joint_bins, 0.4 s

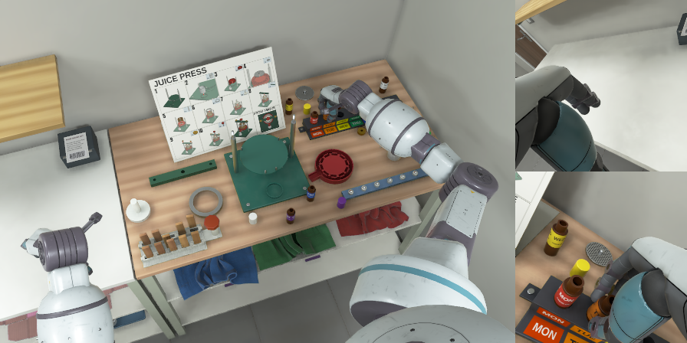R joints -23 60 35 79 48 -52 28, 397 -940 58, 2 -2 -100, 66 -75 3, 18, tips 21 40 153, 33 79 154, 8 78 154. L joints 69 13 -48 86 27 -94 45, 808 -34 291, 0 0 -100, -100 0 0, 119, tips 21 13 152, 30 -130 154, 6 -130 154. Torso joints 568. Base. Camera 157 163 1406, 23 -48 -84, -91 -42 -1

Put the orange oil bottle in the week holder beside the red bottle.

128 128 128 128 128 128 128 46 127 118 130 129 133 129 128 133 129 128 128 128 128 128 128 128 255 128 128 128 128 128 128 128 128 128 128 128 128 128
